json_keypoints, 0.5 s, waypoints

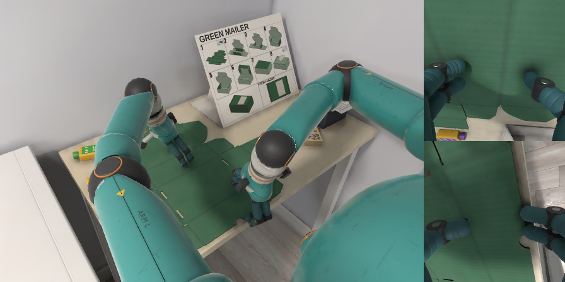R 393 -77 12, 27 -2 -96, -94 22 -27, 52, tips 0 -33 130, 12 34 132, -12 39 133. L 637 -46 22, -6 -34 -94, 100 -3 -5, 66, tips 0 42 145, 12 -40 146, -12 -41 147. Base. Camera 62 297 617, 60 -49 -64, -62 -78 2
{"right": {"points": [360.4, -74.5, 127.3, 426.9, -85.4, 21.7, 359.2, -69.5, 2.1], "thumb": [0.0, -33.1, 129.9], "index": [11.5, 33.9, 131.6], "middle": [-11.5, 38.7, 132.6]}, "left": {"points": [643.8, -4.6, 134.4, 679.8, -47.1, 19.7, 594.1, -44.5, 24.0], "thumb": [0.0, 42.3, 145.3], "index": [11.5, -40.1, 146.4], "middle": [-11.5, -41.3, 146.7]}, "base": [0.0, 0.0, 0.000]}

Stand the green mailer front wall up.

{"right": {"points": [369.2, -101.2, 139.3, 431.0, -78.7, 35.1, 377.1, -71.5, 20.0], "thumb": [0.0, -33.1, 129.1], "index": [11.5, 30.2, 129.8], "middle": [-11.5, 26.5, 130.2]}, "left": {"points": [643.3, -4.8, 124.9, 680.9, -47.1, 10.5, 594.0, -44.7, 14.1], "thumb": [0.0, 42.3, 146.3], "index": [11.5, -42.6, 147.6], "middle": [-11.5, -41.2, 146.8]}, "base": [0.0, -0.1, 0.000]}
